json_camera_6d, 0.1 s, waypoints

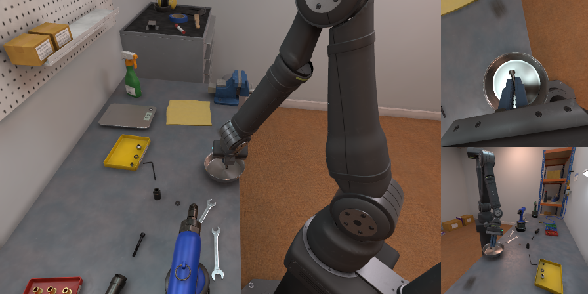R 22 44 906, -9 35 93, 100 6 7, 6. Camera 697, 7 -74 -66
{"arm": {"position": [0.022, 0.044, 0.906], "rotation": [0.033, -0.935, 0.354, 0.996, 0.062, 0.070], "gripper": 0.006}}

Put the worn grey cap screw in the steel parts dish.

{"arm": {"position": [0.022, 0.056, 0.919], "rotation": [0.001, -0.940, 0.342, 0.996, 0.031, 0.084], "gripper": 0.000}}
